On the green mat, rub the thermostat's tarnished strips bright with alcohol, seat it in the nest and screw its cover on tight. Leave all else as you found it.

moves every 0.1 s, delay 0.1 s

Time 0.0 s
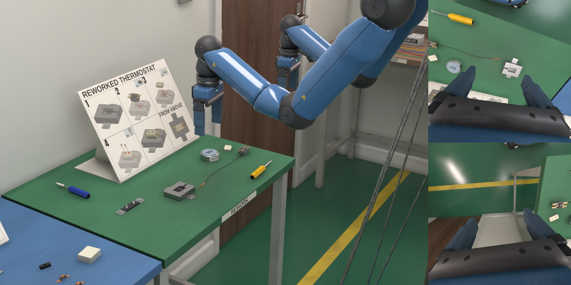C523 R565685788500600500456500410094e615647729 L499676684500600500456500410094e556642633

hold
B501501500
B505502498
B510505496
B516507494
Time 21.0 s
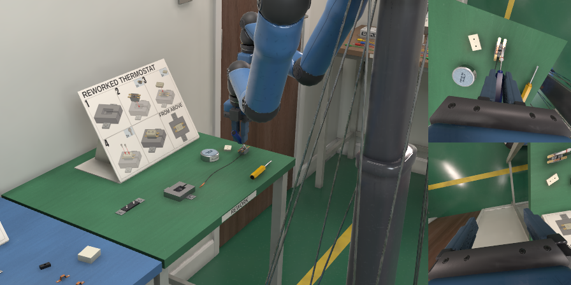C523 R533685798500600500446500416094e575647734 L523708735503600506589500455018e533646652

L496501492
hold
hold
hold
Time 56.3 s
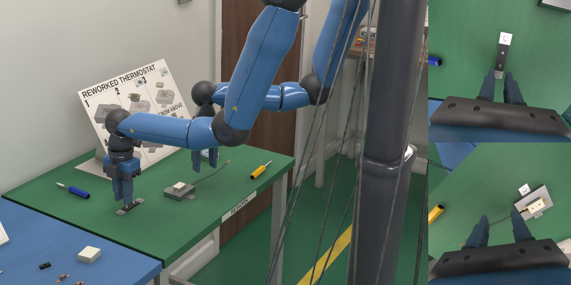C523 R501709689500600500409500458046e581650696 L441716649500600500584500446021e514647618

R547504527500532500500
R546503526500531499500
R546503526500532499500
R546504527501532500500
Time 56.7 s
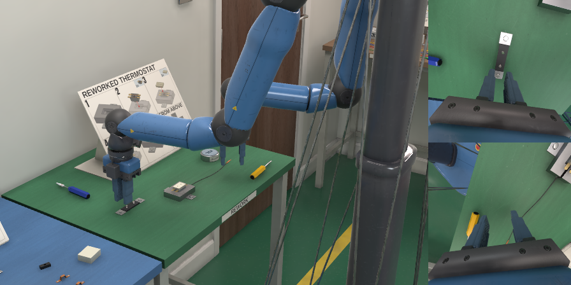C523 R521711701500600499400500506046e601652697 L441716649500600500584500446021e514647618

R547504527501532500500
R541503523500527499500
R530502516500520499500
R517501510501512500500
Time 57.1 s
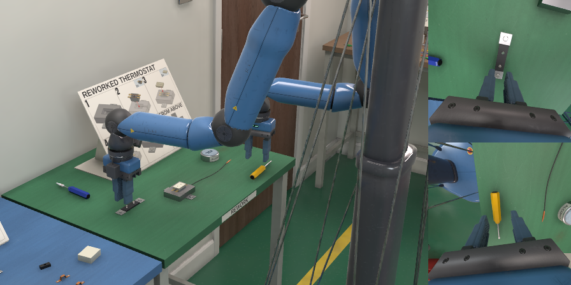C523 R539712711500600499411500545046e616650693 L441716649500600500584500446021e514647618

R506501504501505500500
hold
hold
R500500500
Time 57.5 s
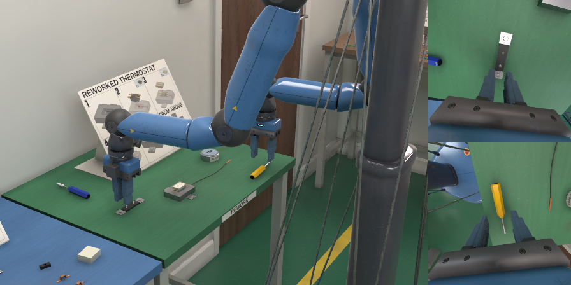C523 R540712712500600500413500549046e618650693 L441716649500600500584500446021e514647618

L501501501
L501505501
L500509502500501500500
L500512502
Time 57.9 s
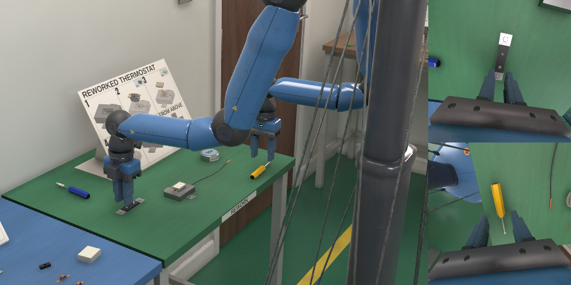C523 R540712712500600500413500549046e618650693 L441718649500600500584500446021e513647618

L500511501
L500507500
L500503500
hold
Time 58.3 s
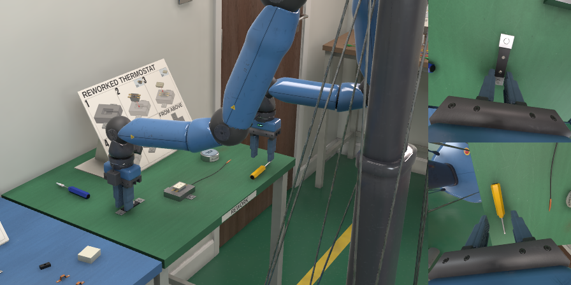C523 R540712712500600500413500549046e618650693 L441722650500600500584500446021e513647619

hold
L500500500500500500478
hold
hold
hold
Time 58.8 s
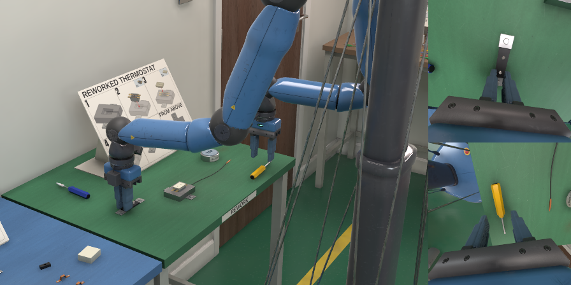C523 R540712712500600500413500549046e618650693 L441722650500600500584500446005e513646619

hold
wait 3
L500496500
L500491501
L503486502
